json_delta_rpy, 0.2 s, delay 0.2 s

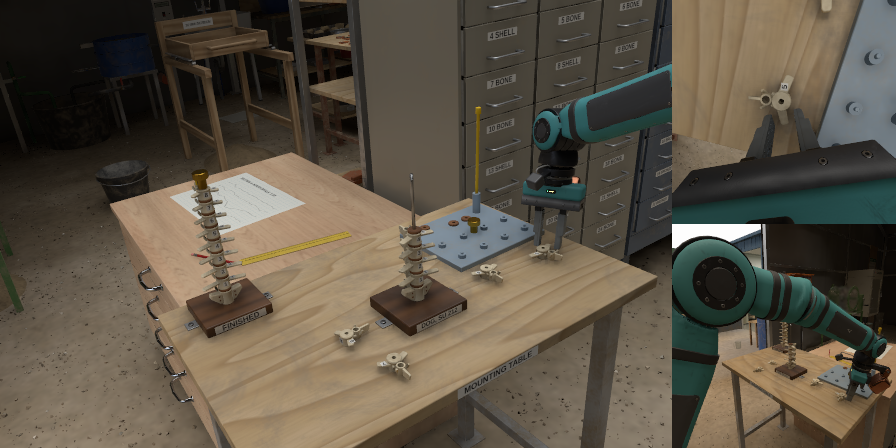R 729 -292 23, -3 23 -97, 99 14 0, 29. Camera 338 740 605, 62 -66 -43, -76 -65 -10

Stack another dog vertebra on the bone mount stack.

{"arm": {"grip": 0.00}}
